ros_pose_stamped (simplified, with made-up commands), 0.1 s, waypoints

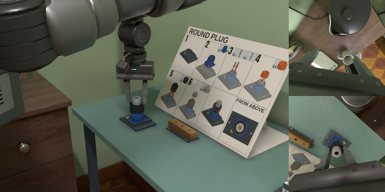R 545 -217 81, 0 0 -100, -28 96 0, 40. L 436 412 276, 0 0 -100, 0 -100 0, 110. Base. Camera -327 -656 502, 83 39 -39, 42 -91 -2
right_pose: {position: {x: 0.5453, y: -0.2170, z: 0.0807}, orientation: {x: 0.141, y: -0.990, z: 0.001, w: 0.002}}
right_gripper: {position: 0.0401}
left_pose: {position: {x: 0.4356, y: 0.4116, z: 0.2764}, orientation: {x: 1.000, y: 0.000, z: 0.000, w: 0.000}}
left_gripper: {position: 0.1100}
base: {forward: 0.0000, left: 0.0000, turn_left: 0.000}

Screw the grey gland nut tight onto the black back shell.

right_pose: {position: {x: 0.5451, y: -0.2175, z: 0.0815}, orientation: {x: 0.140, y: -0.990, z: 0.000, w: 0.001}}
left_pose: {position: {x: 0.4354, y: 0.4114, z: 0.2766}, orientation: {x: 1.000, y: 0.000, z: 0.000, w: 0.000}}
base: {forward: -0.0001, left: 0.0000, turn_left: 0.000}
